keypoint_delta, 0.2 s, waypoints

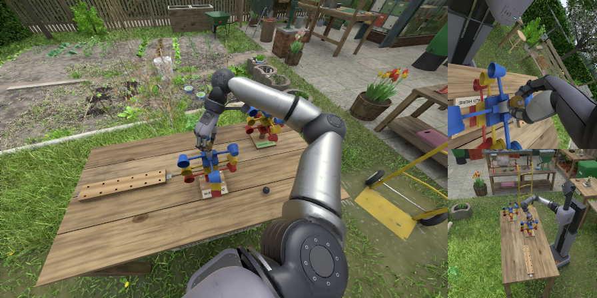R -52 376 333, -2 100 0, -59 -1 -81, 21, tips 12 23 104, 20 55 105, 6 57 106, -8 36 47. Base. Head -33 50. Camera 644, 0 77 64, 100 0 0

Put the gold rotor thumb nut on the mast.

R500504499491499489509500512t501517495i499492498m500490496r500500500 B500500500 E501500
